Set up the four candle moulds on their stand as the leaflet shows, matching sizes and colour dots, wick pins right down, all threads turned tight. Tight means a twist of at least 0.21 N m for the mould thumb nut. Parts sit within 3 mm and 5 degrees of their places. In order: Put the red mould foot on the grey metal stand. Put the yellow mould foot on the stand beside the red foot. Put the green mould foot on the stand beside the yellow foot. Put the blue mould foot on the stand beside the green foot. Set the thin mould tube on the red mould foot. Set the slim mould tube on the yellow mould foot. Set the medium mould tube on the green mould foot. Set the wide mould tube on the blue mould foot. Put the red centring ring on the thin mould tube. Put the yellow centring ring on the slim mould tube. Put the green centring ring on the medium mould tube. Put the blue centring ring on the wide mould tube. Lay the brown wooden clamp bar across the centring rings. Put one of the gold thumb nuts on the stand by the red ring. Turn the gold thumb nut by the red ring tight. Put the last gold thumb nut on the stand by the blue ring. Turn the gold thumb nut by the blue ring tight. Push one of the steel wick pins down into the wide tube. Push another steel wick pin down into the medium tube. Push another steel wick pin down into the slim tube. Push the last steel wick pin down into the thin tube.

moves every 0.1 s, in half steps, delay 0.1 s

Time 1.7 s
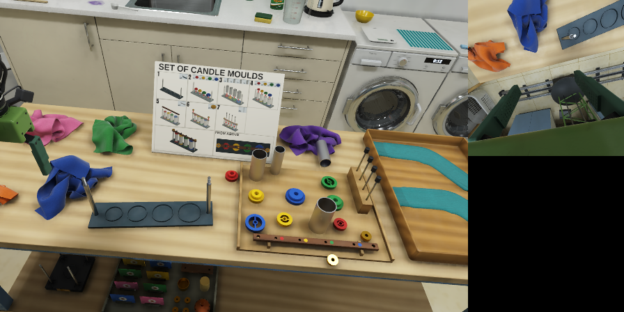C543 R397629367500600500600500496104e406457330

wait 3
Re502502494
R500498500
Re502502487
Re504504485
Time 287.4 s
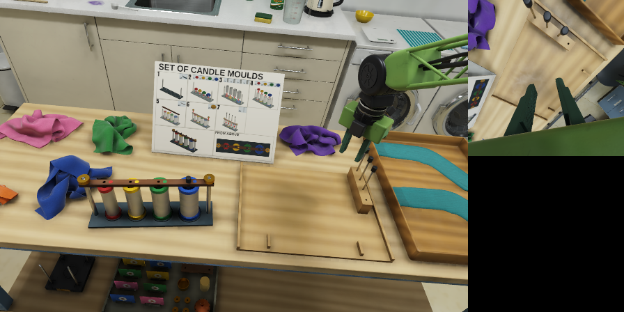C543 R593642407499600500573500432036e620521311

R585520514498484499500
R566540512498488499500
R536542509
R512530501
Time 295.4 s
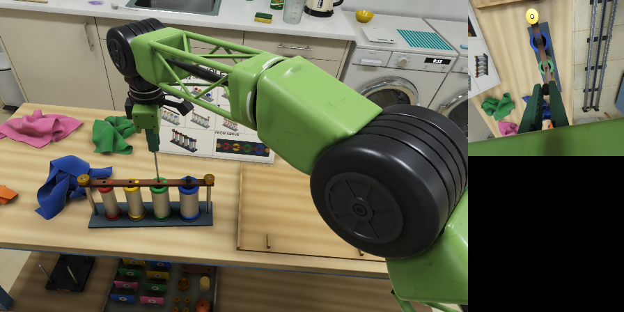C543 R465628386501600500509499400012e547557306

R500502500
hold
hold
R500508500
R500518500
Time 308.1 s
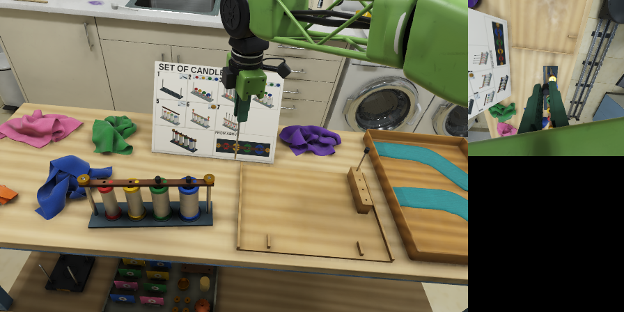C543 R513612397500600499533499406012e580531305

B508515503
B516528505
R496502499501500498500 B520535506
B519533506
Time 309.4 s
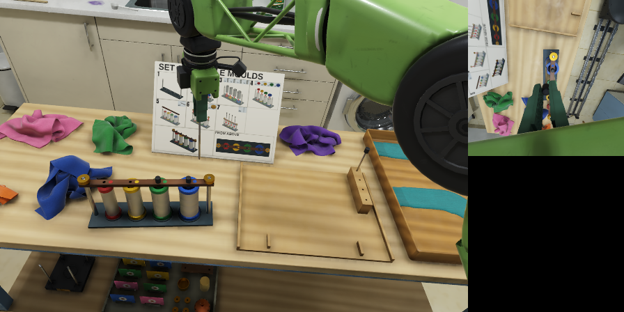C543 R491612395500600500535500406012e559531303

R444504485500510500500
R422502481501514498500
R407506478501516498500
R398506476500518500500
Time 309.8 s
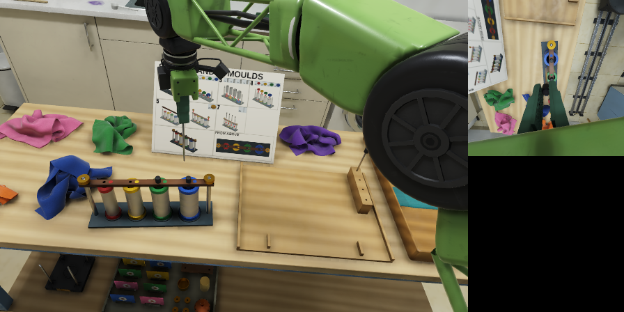C543 R479612392501600500528500404012e551535304

R399506474500520500500
R401510476500518500500
R416526479502514501500
R436546485502512501500
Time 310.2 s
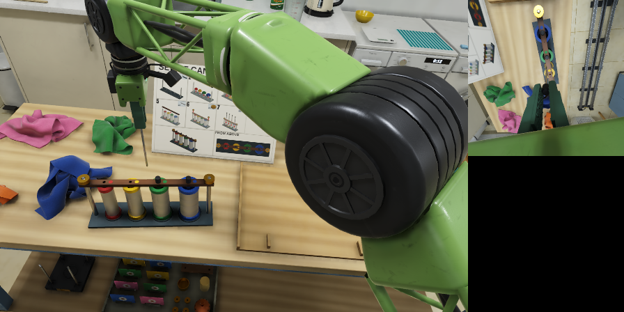C543 R456613387501600500514500401012e536547304

R468544493
R491534498500502500500
R500514500
hold
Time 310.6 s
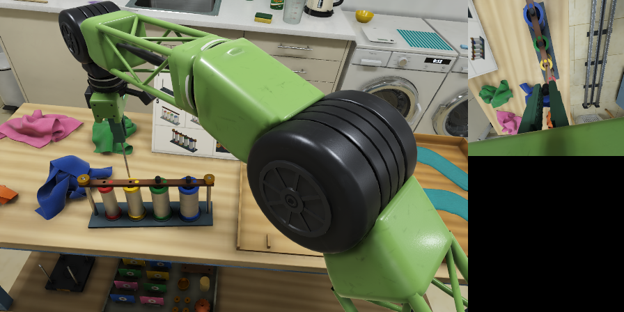C543 R448622385501600501508500400012e530553304

R500502500
hold
hold
R501502498
R501506498
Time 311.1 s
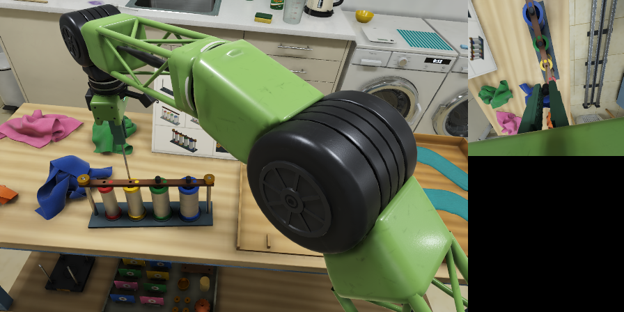C543 R448623385501600501508501400012e530553304

R501508498
R500510500
R500510500
R500510500
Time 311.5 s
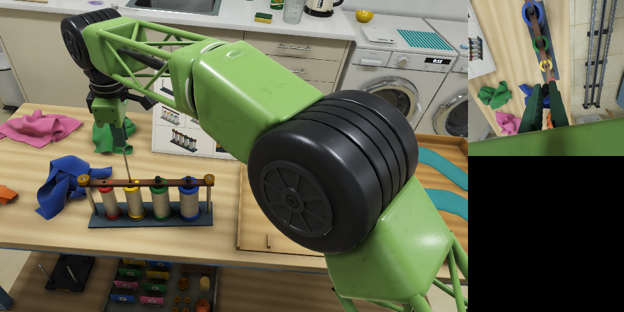C543 R448625385501600501508501400012e530553304

R500510500
R500508500
R500510500
R500510500
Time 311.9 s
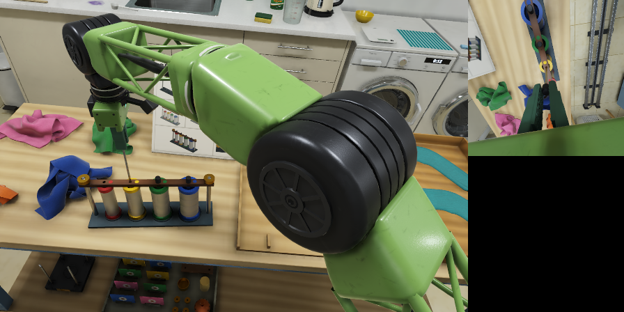C543 R448627385501600501508501400012e530553304

R500510500
R500508500
hold
hold
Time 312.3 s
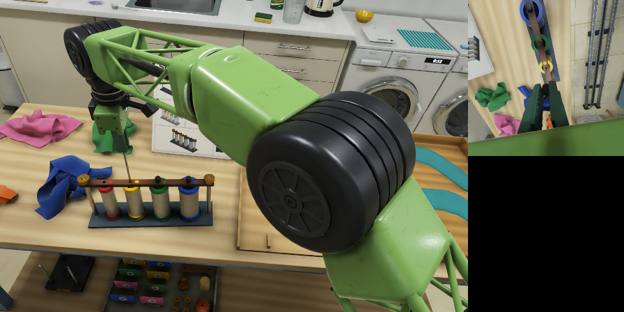C543 R448629385501600501508501400012e530553304

hold
hold
hold
R502500501
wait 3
R500508500
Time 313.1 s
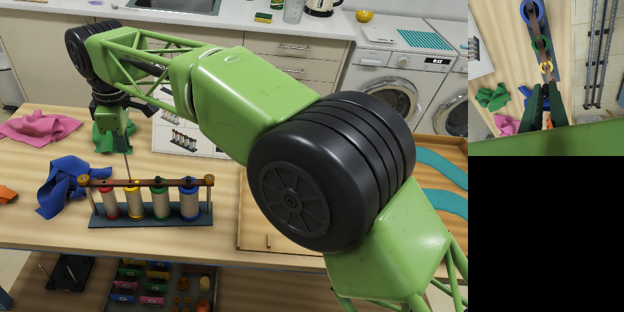C543 R448629385501600501508501400012e530553305

R500518500
R500534500
R500546500
R498554499
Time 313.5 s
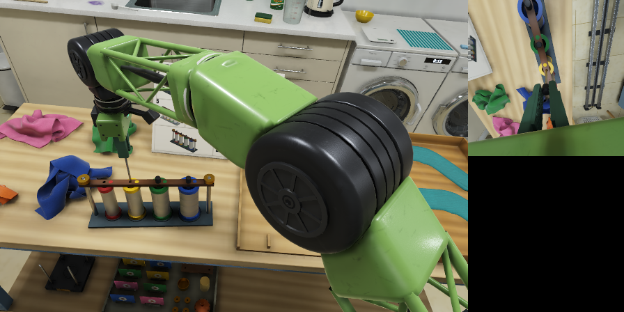C543 R448635385501600501508500400012e529554305

R498558499
R500558500
R500554500
R500542500
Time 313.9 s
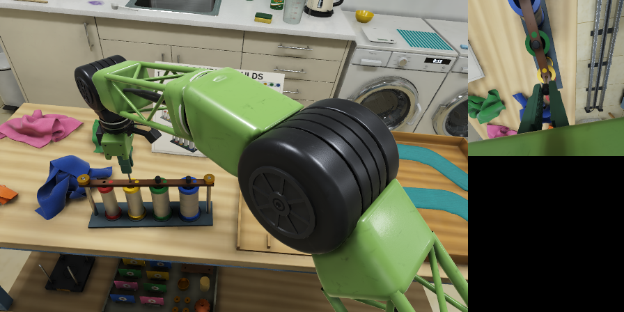C543 R448648385501600500508500400012e528556306

R500532500
R500526500
R500520500
R500516500
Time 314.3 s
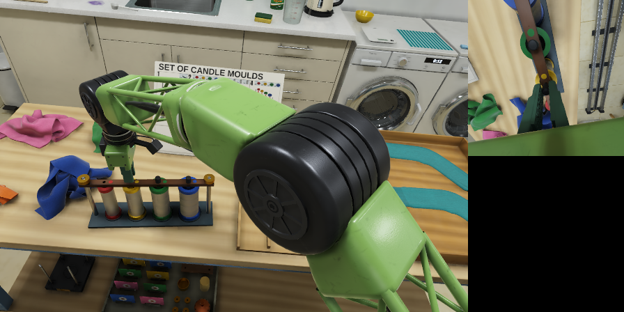C543 R448655385501600501508500400012e527559307

R500512500
R500508500
hold
hold
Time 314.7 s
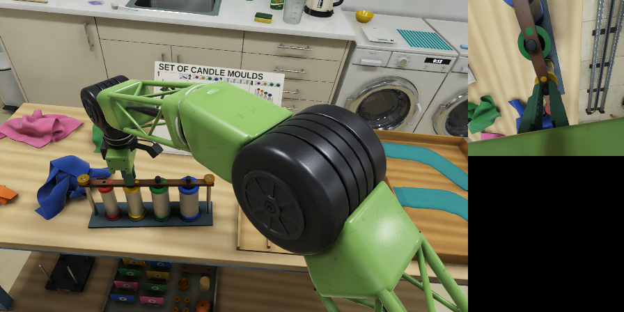C543 R448657385501600501508501400012e526559308

R500502500500500500512
hold
hold
hold
hold
